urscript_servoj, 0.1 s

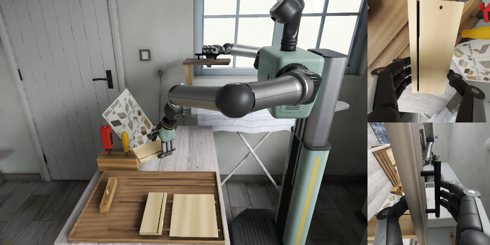R joints 102 115 -94 120 -14 69 85, 377 -342 457, 28 96 -1, 2 1 100, 47, tips 0 -35 145, 23 30 146, 0 30 146, -23 30 146. L joints 98 45 -107 104 -52 -5 -80, 610 140 152, 34 -31 -89, 58 -68 45, 68, tips 0 46 145, 23 -41 146, 0 -40 147, -23 -40 146. Torso joints 743. Base. Camera 453 1106 725, 4 -91 -42, -100 -4 -2
servoj([1.7756, 2.0154, -1.6452, 2.0939, -0.2359, 1.2057, 1.4913]) # right
rq_move(159) # right
set_thumb([0.000, -0.035, 0.145]) # right
set_index([0.023, 0.030, 0.146]) # right
set_middle([0.000, 0.030, 0.146]) # right
set_ring([-0.023, 0.030, 0.146]) # right
servoj([1.7187, 0.7770, -1.8679, 1.8182, -0.9038, -0.0828, -1.3960]) # left
rq_move(117) # left
set_thumb([0.000, 0.046, 0.145]) # left
set_index([0.023, -0.041, 0.146]) # left
set_middle([0.000, -0.040, 0.147]) # left
set_ring([-0.023, -0.040, 0.146]) # left
set_torso([0.743])
set_base([0.000, 0.000, 0.0000])

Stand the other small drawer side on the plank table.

servoj([1.7767, 2.0161, -1.6454, 2.0949, -0.2332, 1.2051, 1.4905]) # right
rq_move(189) # right
set_thumb([0.000, 0.002, 0.131]) # right
set_index([0.023, 0.011, 0.141]) # right
set_middle([0.000, 0.010, 0.140]) # right
set_ring([-0.023, 0.011, 0.142]) # right
servoj([1.6753, 0.8288, -1.8315, 1.8847, -0.8322, -0.1511, -1.2798]) # left
rq_move(147) # left
set_thumb([0.000, 0.006, 0.135]) # left
set_index([0.023, -0.020, 0.143]) # left
set_middle([0.000, -0.017, 0.143]) # left
set_ring([-0.023, -0.017, 0.142]) # left
set_base([0.000, 0.000, 0.0002])
